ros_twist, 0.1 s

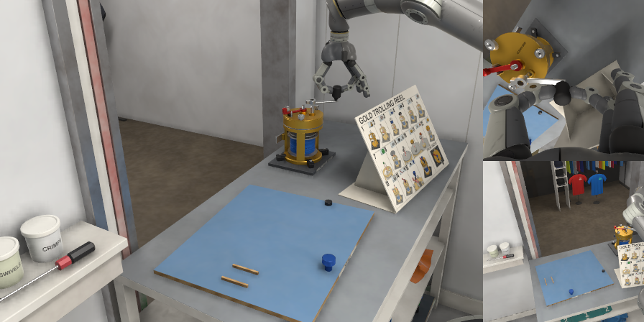R 711 -150 1057, 1 -2 -100, -74 -67 0, 22, tips 0 -25 158, 30 95 177, 0 20 160, -30 95 176. Base. Camera 98 1320 1522, 52 -75 -41, -83 -56 -4

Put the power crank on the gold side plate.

twist: {linear: {x: -0.004, y: -0.004, z: 0.002}, angular: {x: 0.12, y: 0.06, z: 0.00}}
gripper: {position: 0.007}
thumb: {thumb_x: 0.000, thumb_y: 0.000, thumb_z: 0.000}
index: {index_x: 0.000, index_y: 0.000, index_z: 0.000}
middle: {middle_x: 0.000, middle_y: 0.000, middle_z: 0.000}
ring: {ring_x: 0.000, ring_y: 0.000, ring_z: 0.000}
cmd_vel: {linear: {x: 0.000, y: 0.000}, angular: {z: 0.00}}
